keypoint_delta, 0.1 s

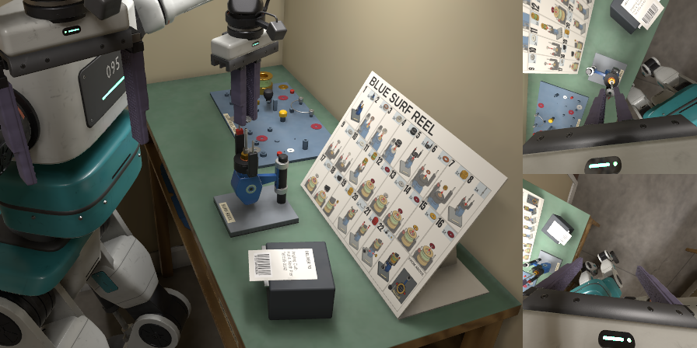R -199 353 560, 0 100 0, -78 0 -63, 128. L -24 524 965, 0 100 1, -67 0 -74, 20. Base. Camera 757, 1 56 83, 100 -1 0

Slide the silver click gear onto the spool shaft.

R500500500500500501500501501 L498506494515499513488500484 B500500500
